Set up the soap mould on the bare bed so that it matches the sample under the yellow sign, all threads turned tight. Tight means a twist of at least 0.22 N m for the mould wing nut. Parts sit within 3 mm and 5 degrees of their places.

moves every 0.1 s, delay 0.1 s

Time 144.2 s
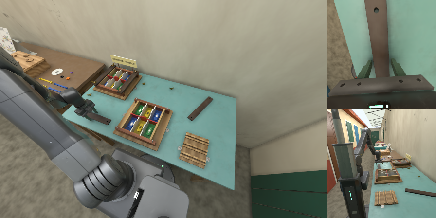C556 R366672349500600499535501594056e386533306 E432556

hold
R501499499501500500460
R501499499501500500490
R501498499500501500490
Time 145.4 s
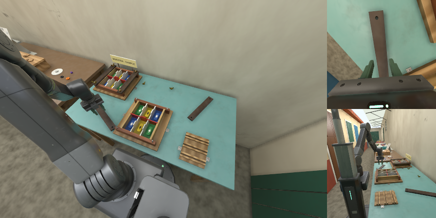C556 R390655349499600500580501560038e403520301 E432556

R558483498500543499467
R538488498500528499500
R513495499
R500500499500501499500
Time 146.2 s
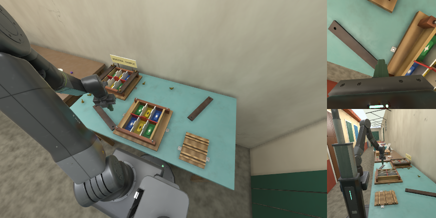C556 R409649349500600500599500514000e417513298 E432556

R486496499500492500540
R475505500500483500540
R466517500500474500540
R463525501500469500540
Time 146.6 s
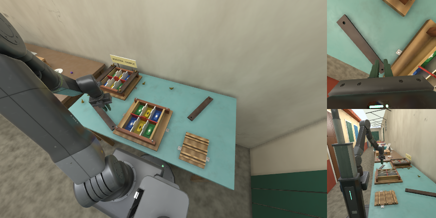C556 R401650349500600499595500533023e414514298 E432556

R465527500500469500522
R473526500500475501500
R482523499500483501500
R492516499501491500500
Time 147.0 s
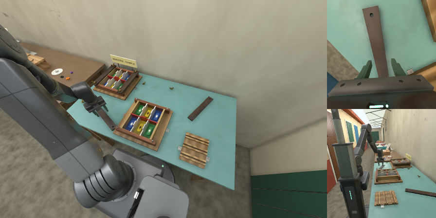C556 R387662349500600499573500568056e402522304 E432556

R498510499
R500505499500500501500
R501503499
hold
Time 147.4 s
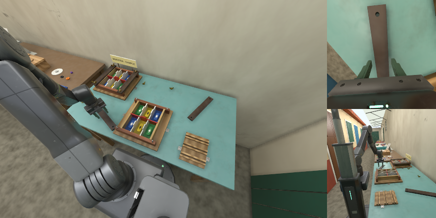C556 R386667349500600499570500572056e398526307 E432556

hold
hold
R500503499
R500507499
R501508499
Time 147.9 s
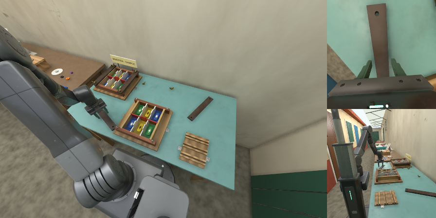C556 R386668349500600499570501572056e398527308 E432556

R501507498
R501506498
R500504499500500500460
R500502499500500500460
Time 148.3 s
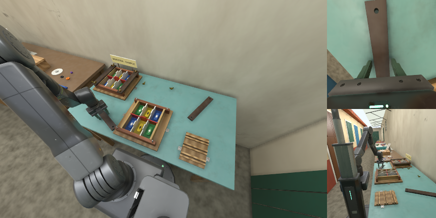C556 R386671349500600499570501572056e396529310 E432556

R500500499500500500460
hold
R501499499500500500490
R501499499501500500490
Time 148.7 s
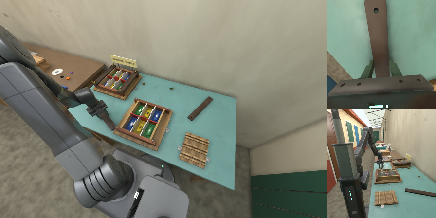C556 R386672349500600499570501572043e396530310 E432556

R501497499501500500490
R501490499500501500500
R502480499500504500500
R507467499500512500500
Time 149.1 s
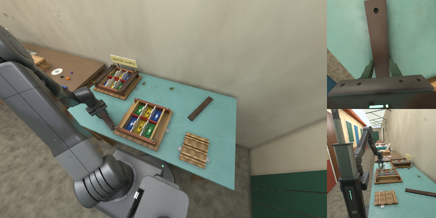C556 R386669349500600500571500570043e397529309 E432556

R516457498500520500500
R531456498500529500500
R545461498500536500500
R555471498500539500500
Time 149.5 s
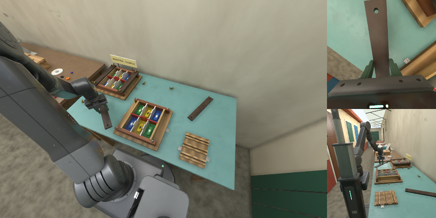C556 R396651349500600500591500541044e408517300 E432556

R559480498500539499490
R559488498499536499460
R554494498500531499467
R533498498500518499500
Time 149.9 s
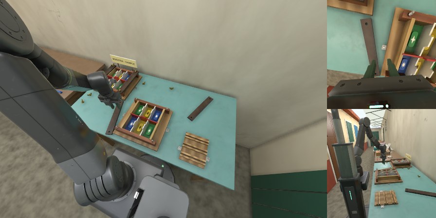C556 R421643349499600500599501485033e424510295 E432556

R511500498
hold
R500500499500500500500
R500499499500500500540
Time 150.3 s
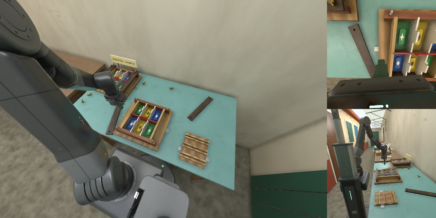C556 R427643348500600499597500475000e428509295 E432556

R496499500500499500540
R490499500500498500540
R481507500500496500540
R472520500501494500540
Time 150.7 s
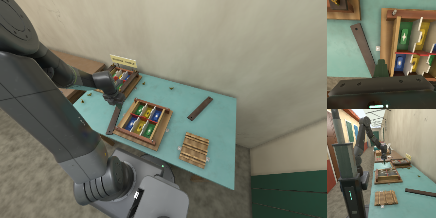C556 R424643349500600499597500477000e427510295 E432556

R468530501501492500540
R468534500500490500540
R473533500500492500535
R481529500500494500500
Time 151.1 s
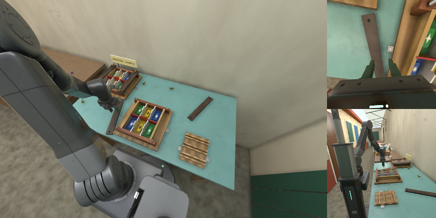C556 R410657349500600499599500489051e416516303 E432556

R489521500
R496514499
R500508498501499501500
R501504499
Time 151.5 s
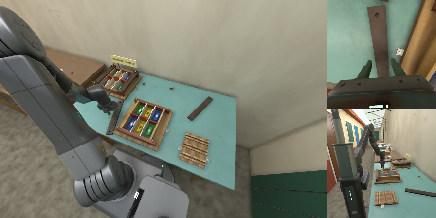C556 R406666349500600499600500493056e409523310 E432556

R500501499500500500500
R500500499
hold
hold
R501503499
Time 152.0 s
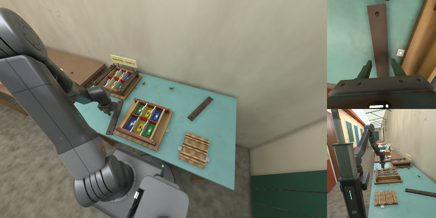C556 R406667349500600500600500494056e409524311 E432556

R501507498
R500508498
R500507499
R500506499
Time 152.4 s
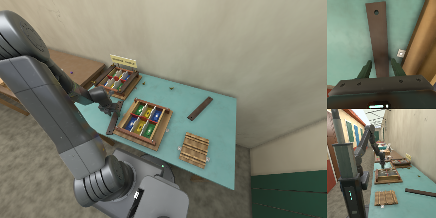C556 R406669349500600500600500494056e408526313 E432556

R500504499
R500502499
R501502499
hold
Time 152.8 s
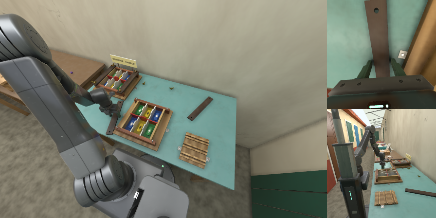C556 R406672349500600500600500494056e407527314 E432556

hold
R500499499500500500460
R500499499500500500460
R500499499500500500460
hold
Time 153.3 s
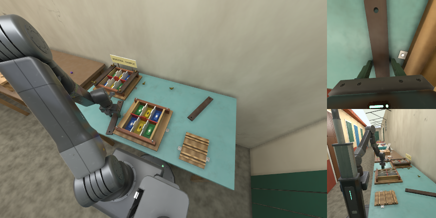C556 R406672349500600499600500494046e407527315 E432556

R500499499500500500490
R500499499500500500490
R500499499500500500490
R500497499
R501494499
R501484499
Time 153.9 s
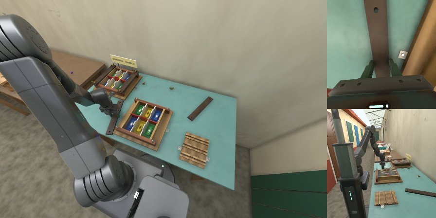C556 R406672349500600499600500494043e407527314 E432556

R500476499
R500482499
hold
hold
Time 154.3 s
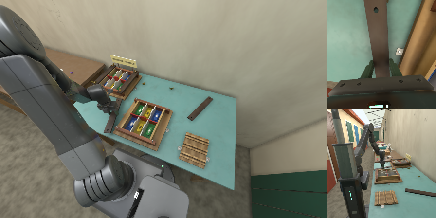C556 R406664349500600499600500494043e410522310 E432556

hold
R501492499
R503484498501501500500
R510475498501504500500
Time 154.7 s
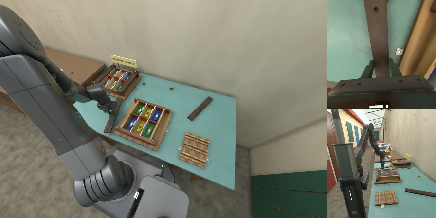C556 R407663349500600499600500494043e410522308 E432556

R519470498500508500500
R532469498500512500500
R541472498500513500500
R542478497500512500500
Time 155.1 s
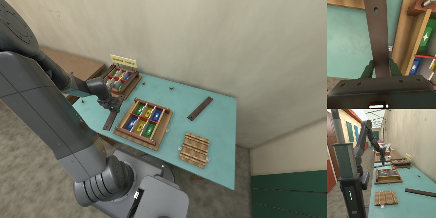C556 R415651349500600500598500482043e419514301 E432556

R538485497500511500500
R529496498500508499500
R519506498500504499500
R509509499
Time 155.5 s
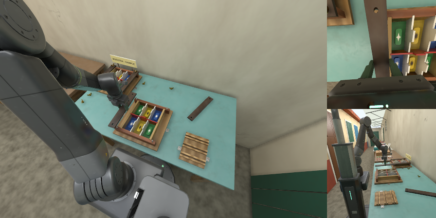C556 R431645349499600500594500467043e429510297 E432556

R503508499
R500505499
R499502499500500500500
hold
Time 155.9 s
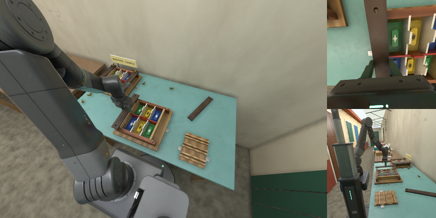C556 R434649348500600500594500466043e429511300 E432556

hold
R500500500500501500500
R499501500500502500500
R499503500
R500505499
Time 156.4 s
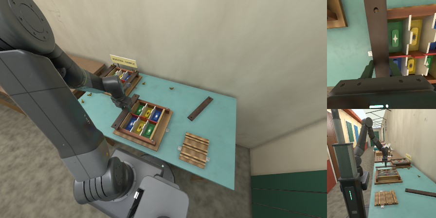C556 R433649349500600500593500464043e429512300 E432556

R500506499
R500506499
R500505499
R500503499
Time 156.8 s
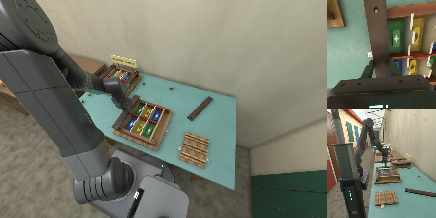C556 R433652349500600499593500464043e428513303 E432556

hold
hold
hold
R500504499
R500508499
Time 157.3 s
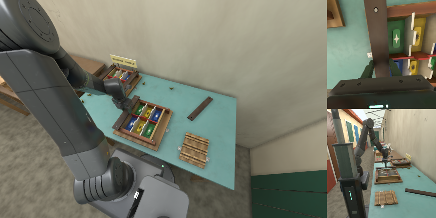C556 R433653349500600500593500464043e428514304 E432556

R500508499
R500505499500500500513
hold
hold
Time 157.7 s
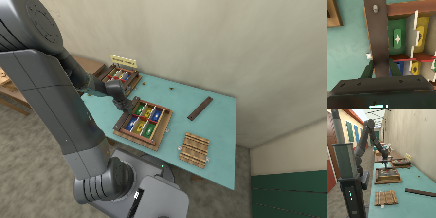C556 R433656349500600499593500464043e428515306 E432556

hold
hold
hold
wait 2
R500491499
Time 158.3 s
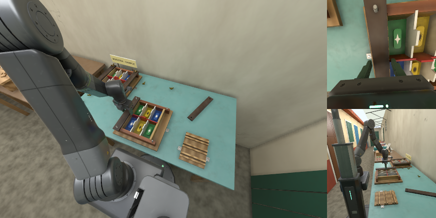C556 R433657349500600499593500464056e427516306 E432556

R504482500
R520479502501501500500
R538481504500503500500
R552488507500504500500
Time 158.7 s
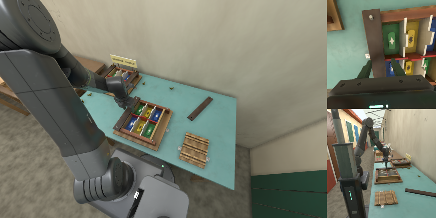C556 R440649350500600500593500463056e431513302 E432556

R559494508500504500500
R562498508500504500500
R563500508500505499500
R563501508500506499500
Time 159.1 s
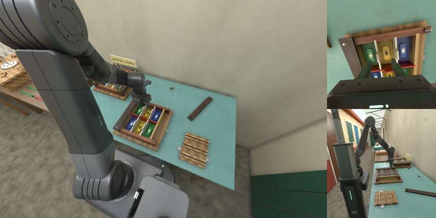C556 R465647353499600500590501457056e444513303 E432556

R563502508500506499500
R563502508500506499500
R562501508500506499500
R562501509500506499500
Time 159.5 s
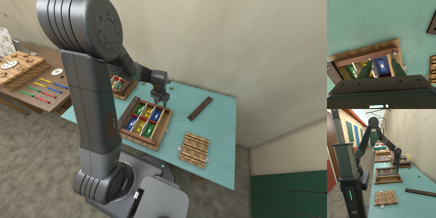C556 R493648358499600500586501449056e459517308 E432556

R562502509500507499500
R562502508500507499500
R562501508500506499500
R562501508500506499500
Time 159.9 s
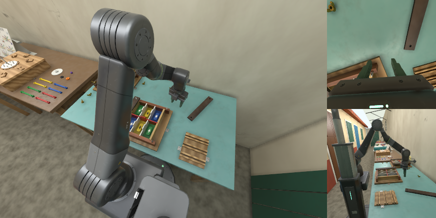C556 R521648362499600499580500440056e474524312 E432556

R561502509500506499500
R561504509501505499500
R560507508501505499500
R554514507500505500500
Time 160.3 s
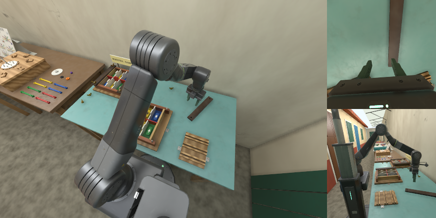C556 R548650366499600500575500434056e489535316 E432556

R545522507500504500500
R531527505
R517528502500502499500
R506522500
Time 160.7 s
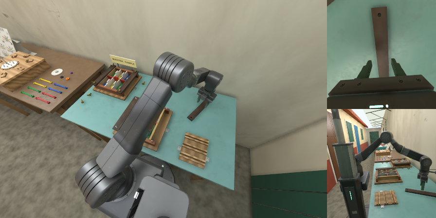C556 R566660368499600499572500430056e502552320 E432556

R500514500
R499507500
R499504500
hold
